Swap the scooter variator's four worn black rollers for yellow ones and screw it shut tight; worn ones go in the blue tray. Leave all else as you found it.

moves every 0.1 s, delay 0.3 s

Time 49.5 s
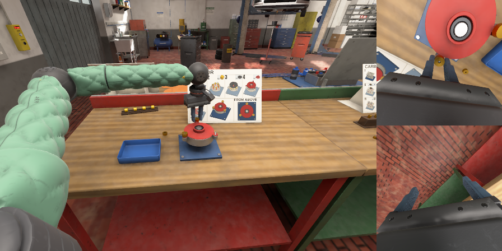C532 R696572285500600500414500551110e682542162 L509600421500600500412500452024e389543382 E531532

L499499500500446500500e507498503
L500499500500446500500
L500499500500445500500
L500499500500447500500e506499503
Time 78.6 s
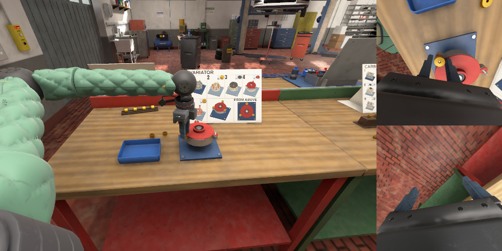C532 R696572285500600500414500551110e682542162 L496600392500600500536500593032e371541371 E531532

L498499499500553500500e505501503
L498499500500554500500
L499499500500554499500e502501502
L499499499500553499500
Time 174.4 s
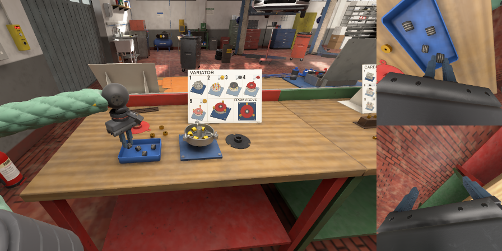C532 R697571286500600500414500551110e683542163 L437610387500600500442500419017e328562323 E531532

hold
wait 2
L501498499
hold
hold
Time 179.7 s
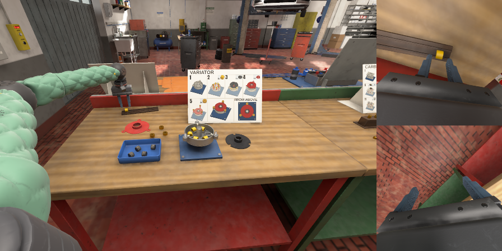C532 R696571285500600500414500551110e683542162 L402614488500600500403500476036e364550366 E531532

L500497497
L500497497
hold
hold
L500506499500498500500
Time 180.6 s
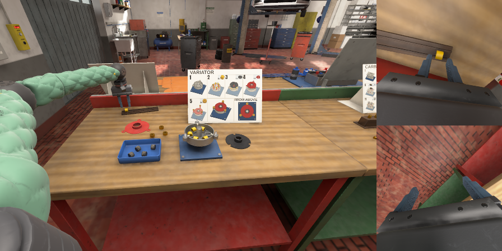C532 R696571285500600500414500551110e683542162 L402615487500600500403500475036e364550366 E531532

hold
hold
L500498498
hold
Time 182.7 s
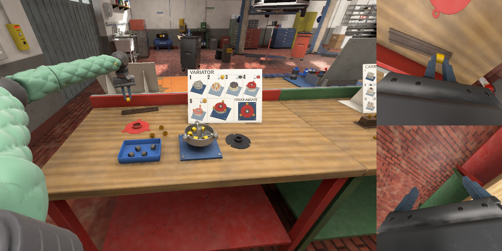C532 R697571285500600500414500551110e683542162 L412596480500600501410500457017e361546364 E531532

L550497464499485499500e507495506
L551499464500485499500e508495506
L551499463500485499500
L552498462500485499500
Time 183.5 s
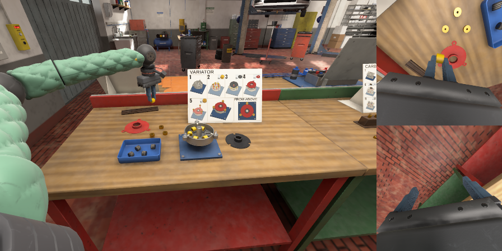C532 R696571285500600500414500551110e683542162 L456587449500600501439500421017e361542363 E531532

L550499464500486500500e526490518
L550500463500486500500e527491518
L551499463500485499500e531490519
L550498464499485499500e534491520
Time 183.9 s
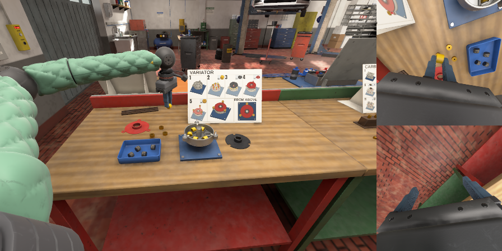C532 R696572285500600500414500551110e683543162 L478588434499600501458500409017e367540368 E531532

L549498464499485499500e536491520
L547499466500485499500e538489519
L545500467500485500500e538489518
L535500474500485500500e534492515
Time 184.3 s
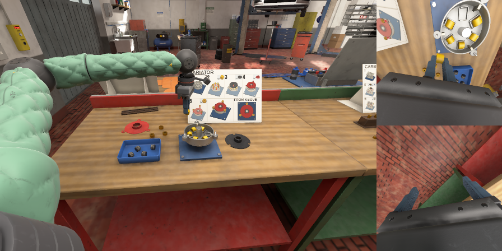C532 R696572285500600500414500551110e682542162 L500588418499600500479500402017e379535376 E531532

L525504480500486499500e526496511
L514516488500491499500
L505528495500496499500
L500530499
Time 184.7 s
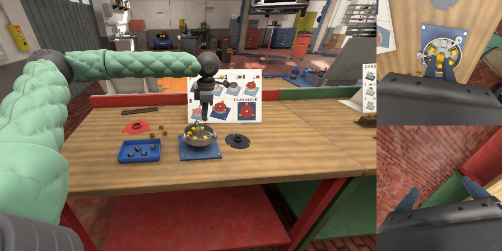C532 R696572285500600500414500551110e682543162 L518588405499600500502500400017e392530382 E531532

L499527500
L499516500500500500500
L499505499
L499500499
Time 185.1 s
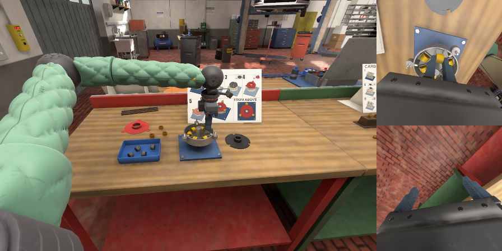C532 R696572285500600500414500551110e682542162 L521600403500600500508500400017e396534384 E531532

L498499499
hold
hold
hold
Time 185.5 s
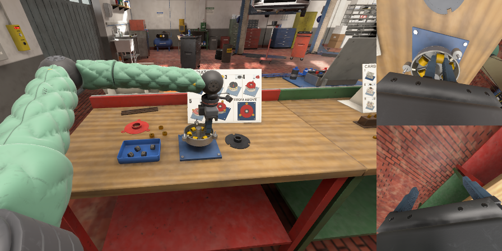C532 R696572285500600500414500551110e682542162 L521603403500600500508500400017e396536385 E531532

hold
L498499500
L497500501
hold
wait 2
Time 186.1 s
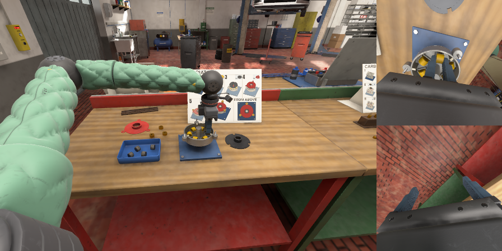C532 R696572285500600500414500551110e682542162 L521603403500600500508500400017e396536384 E531532

L499499499
L499501499
L499504499
L499504500
L498504500
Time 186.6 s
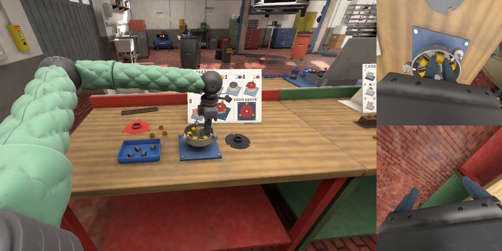C532 R696572285500600500414500551110e682542162 L521604403500600500508500400017e396536384 E531532

L498504500e505499502
L499502499
L499500499
hold
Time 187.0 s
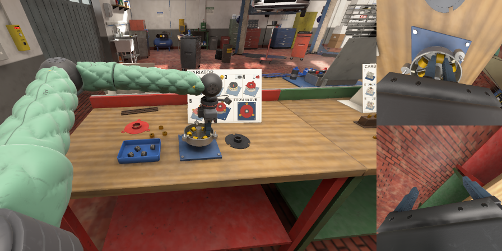C532 R696572285500600500414500551110e682542162 L520606403500600500508500400017e396537385 E531532

hold
L498500500500500500510
L498500500500500500506
hold
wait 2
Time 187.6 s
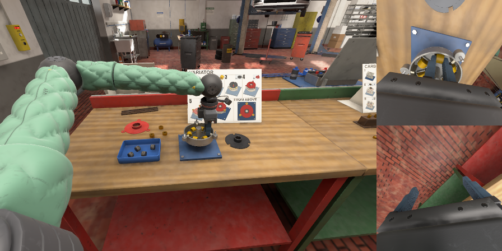C532 R696572285500600500414500551110e682542162 L521606404500600500508500400017e396536385 E531532

hold
L499495499
L499489499
L499478500
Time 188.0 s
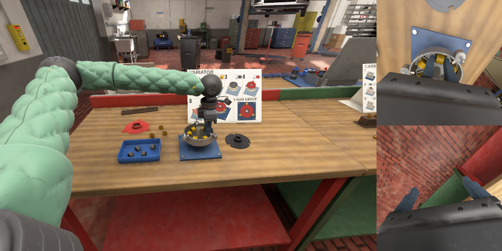C532 R696571285500600500414500551110e682542162 L520607404500600500508500400023e396536385 E531532

L499464500
L502461500500495500535
L509472502500486500500e515487504
L519487504500478500500e526488508
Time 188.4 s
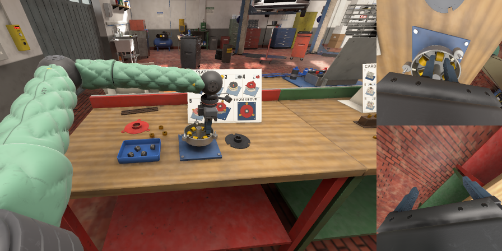C532 R696571285500600500414500551110e682542162 L521602403500600500508500400023e396534384 E531532

L532498508500472500500e539493513
L542509511500469500500e549497516
L550523512500469500500e557501517
L550536512500469499500
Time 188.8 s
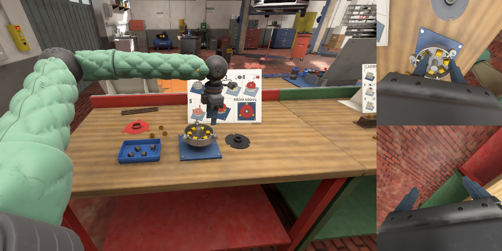C532 R696572285500600500414500551110e682543162 L525590405500600500527500404058e400529385 E531532

L544545511500469499500
L536544509501471499500
L525535506501474500500
L514522503501480499500e525508504
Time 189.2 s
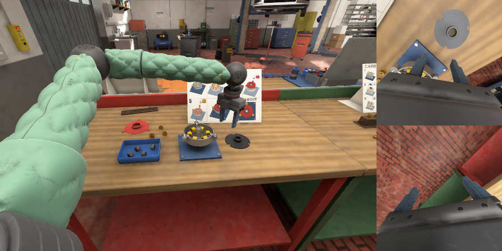C532 R696572285500600500414500551110e682542162 L543597409499600500563500423058e421529391 E531532

L505510501501490499500e514504502
L500502500
L498500500
hold
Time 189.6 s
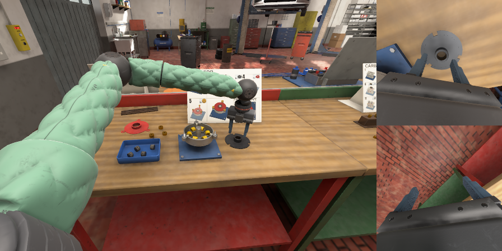C532 R696572285500600500414500551110e681542161 L558615412499600500591500457058e434534394 E531532

hold
hold
L500508498
L501515498
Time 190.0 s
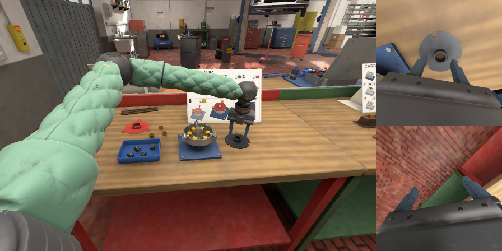C532 R696571285500600500414500551110e682542162 L558616413500600500591500459058e435534394 E531532

L500515499
L499508500500500500460
L499503499500500500460
L499499499500500500460
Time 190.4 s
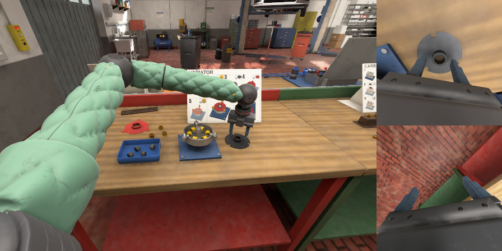C532 R696571285500600500414500551110e682542162 L559620412500600500591500459058e436536395 E531532

L498498499500500500460
hold
hold
L499498500
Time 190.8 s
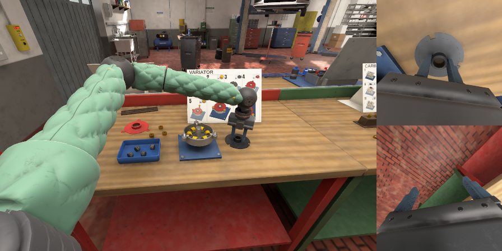C532 R696571285500600500414500551110e682542162 L559623412500600500591500459038e436537395 E531532

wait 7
L498497500
hold
hold
hold
L499490499
L498480499
L495464498
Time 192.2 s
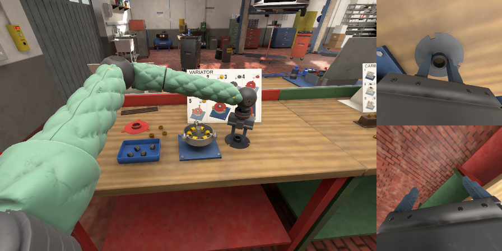C532 R696571285500600500414500551110e681542162 L559623412499600500591500459038e436537395 E531532

L490449497e493481496
L479441496e483478494
L467443493e472480492
L454453491e461486490
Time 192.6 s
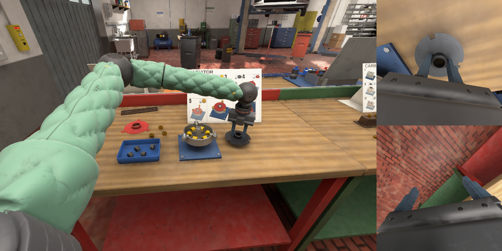C532 R696572285500600500414500551110e681542161 L558615412499600500591501459038e434534394 E531532

L447469490e455492488
L443484489499499500500
L441494488
L445503489
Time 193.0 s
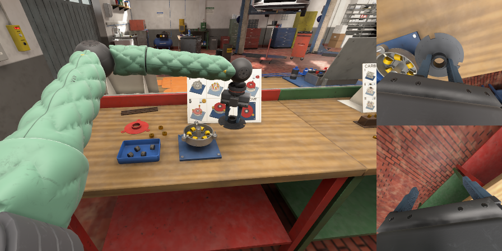C532 R696572285500600500414500551110e681542162 L545592409500600501591500459038e419525390 E531532

L453509491
L466511493
L478510495
L489506498
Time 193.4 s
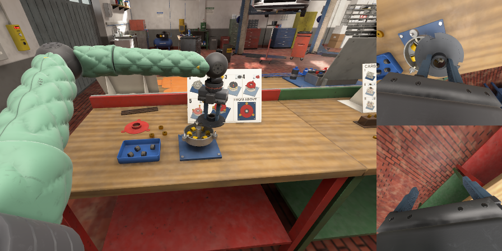C532 R696571285500600500414500551110e682542162 L521589405500600500592500460038e396527383 E531532

L495503499e502500501
L498500499e504498502
Le504498502
hold
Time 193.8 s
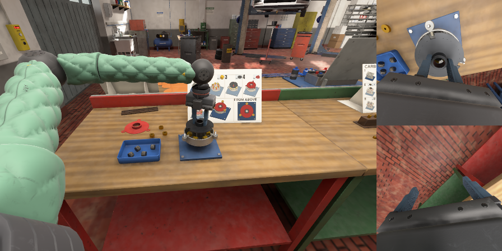C532 R696571285500600500414500551110e682542162 L512594403500600500592500460038e387531379 E531532

hold
hold
L499500500
L499502500
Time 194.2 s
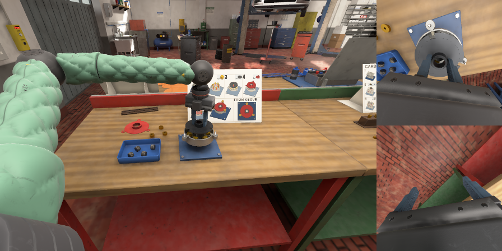C532 R696572285500600500414500551110e682542162 L511594403500600500592500460038e387530379 E531532

L498503499
L498503499
L498503499
L499503500
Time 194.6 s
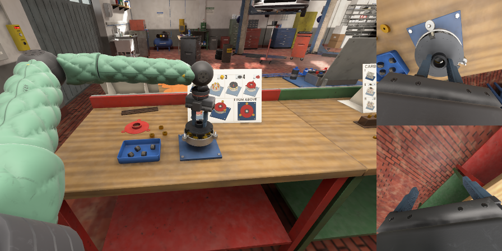C532 R696572285500600500414500551110e682542162 L511595403500600500592500460038e387531379 E531532

L499503500
L498503499
L498503499
L499503500
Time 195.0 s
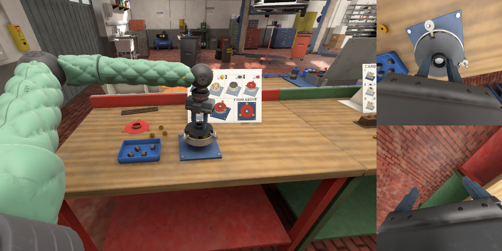C532 R696572285500600500414500551110e682542162 L511597403500600500592500460038e387531379 E531532

L499503500
L498503500
L498503499
L499502499
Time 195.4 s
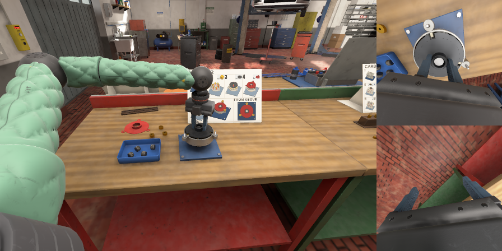C532 R696572285500600500414500551110e682542162 L511600403500600500592500460038e387532380 E531532

L499500500
hold
hold
hold
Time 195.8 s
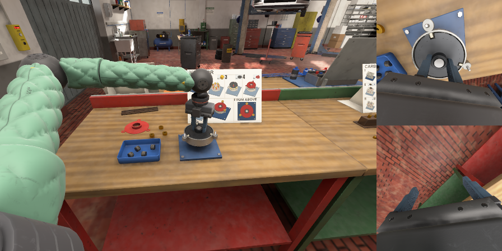C532 R696572285500600500414500551110e682542162 L511602403500600500592500460038e387533380 E531532

hold
L499499499
hold
hold
hold
L498500500500500500514
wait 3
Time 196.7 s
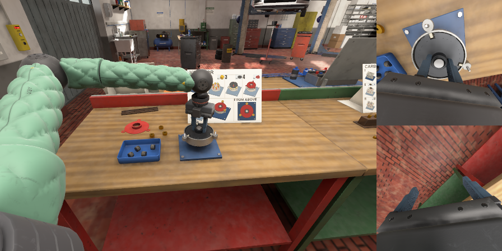C532 R696572285500600500414500551110e682542162 L511602403500600500592500460038e387533380 E531532

L499497499
L499489499
L498481499500500499521
L496474501
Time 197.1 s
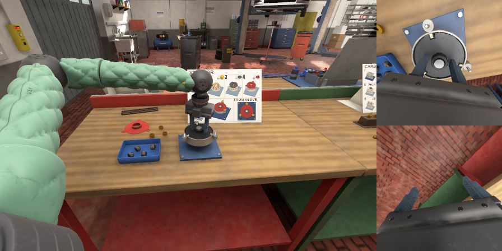C532 R696572285500600500414500551110e682542162 L511602403500600500592500460052e387533380 E531532

L491470503e499489497
L482480508e493495495
L470493514e485505492
L458499521e475510487
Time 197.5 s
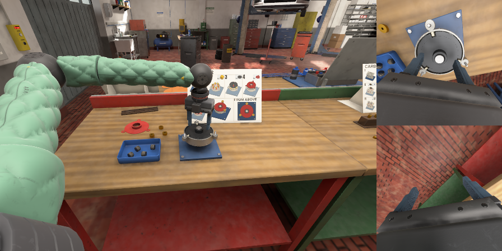C532 R696572285500600500414500551110e682542162 L511595403500600500592500460073e386532379 E531532

L450499524
L444499526
L442499528
L443499528e475512482
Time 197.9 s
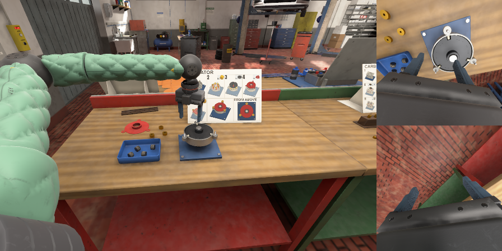C532 R696572285500600500414500551110e682542162 L499590409500600500592499460073e376532374 E531532

L444499528e477509482
L444499527
L442502528501501501500
L444513527
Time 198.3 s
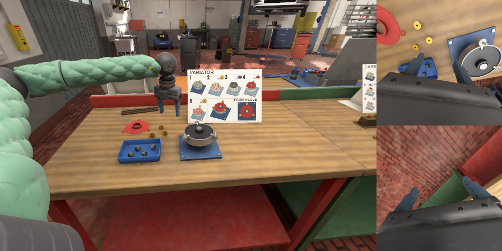C532 R696571285500600500414500551110e683542162 L478590420501600500592499460073e362539364 E531532

L445527527
L450542525
L455551522
L465546516
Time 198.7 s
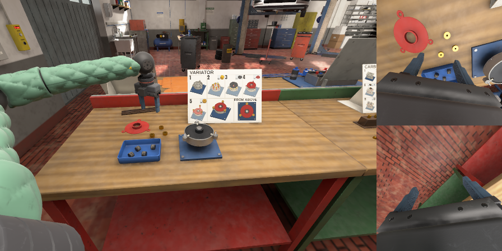C532 R697571286500600500414500551110e683542162 L451593434500600500591500459073e351546355 E531532

L479531509e502501501
L490516504
L497504501
L500500499
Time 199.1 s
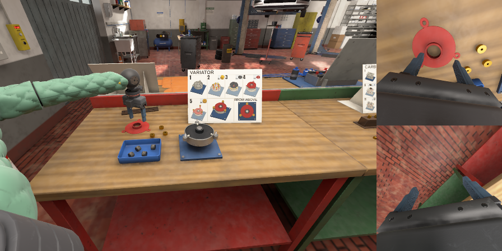C532 R697571286500600500414500551110e683542162 L432613443500600500591500459073e346552349 E531532

hold
hold
hold
hold
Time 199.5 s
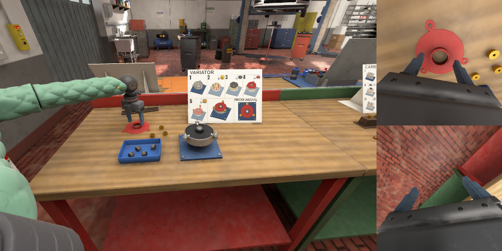C532 R697571286500600500414500551110e683542162 L429618445500600500591500459073e346552349 E531532

L501498498
L502498498
hold
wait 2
L500506499
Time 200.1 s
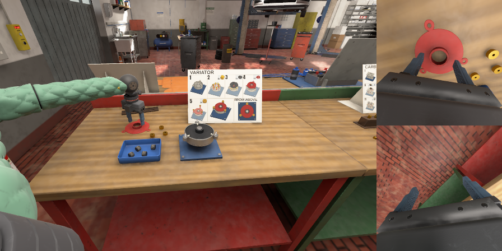C532 R697571286500600500414500551110e683542162 L429618445500600500591500459073e346552349 E531532

L501513499
L500511498
L500506499500500500460
L500502499500500500460
L500500499500500500460
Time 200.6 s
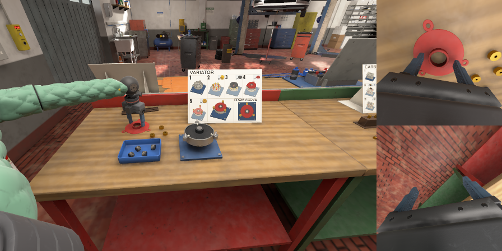C532 R697571286500600500414500551110e683542162 L430621445500600500591500459073e346552350 E531532

L500498499500500500460
L500498499500500500490
L500498499500500500490
L500498498500500500490
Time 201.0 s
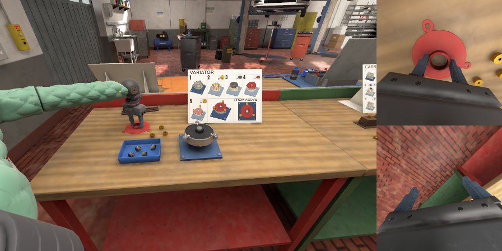C532 R697571286500600500414500551110e683542162 L430623445500600500591500459051e346552350 E531532

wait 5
L500490499
L501480499
L506463496
L513448492
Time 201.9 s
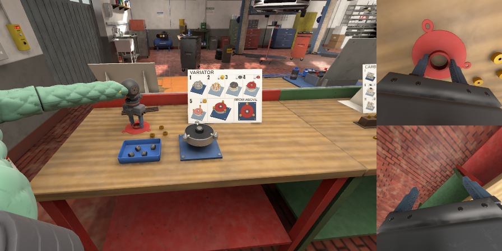C532 R697571286500600500414500551110e683542162 L430623444500600500591500459051e346552350 E531532

L524441486
L534444482
L545455477e518482518
L551469474e521480520
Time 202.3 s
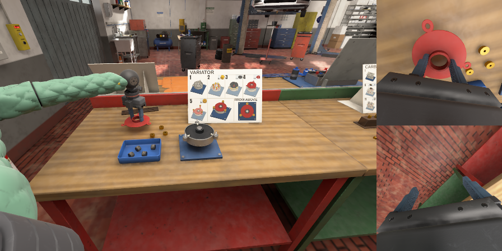C532 R697571286500600500414500551110e683542162 L432609443500600500591500459051e346551349 E531532

L554482472500501500500
L554493471
L554498471
L554499471e531483525
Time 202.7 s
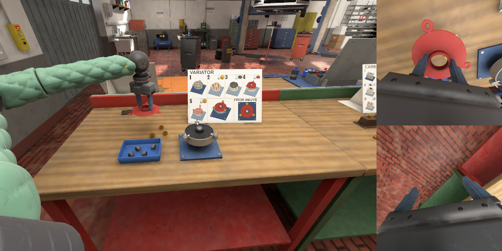C532 R697571286500600500414500551110e683542162 L450590434500600500591501459051e352544355 E531532

L554499471
L554498472
L554499471
L551499473e539485524
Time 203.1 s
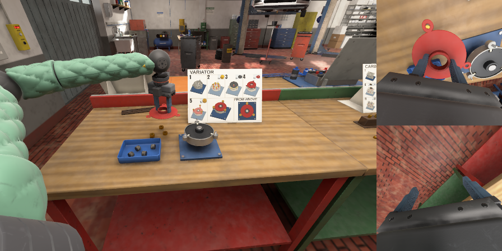C532 R696571286500600500414500551110e683542162 L474589422499600500591501458051e362539363 E531532

L545504476e539487522
L539508479e537492520
L528510484500501499500e528497515
L518509489e521499511
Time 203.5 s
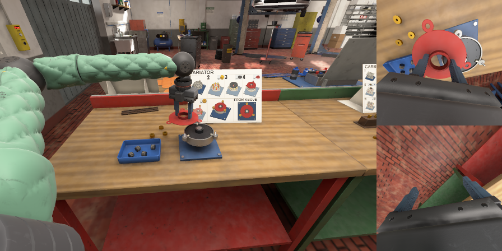C532 R696572285500600500414500551110e682542162 L497589410499600500591501459051e376533373 E531532

L508506495
L501503498
hold
hold
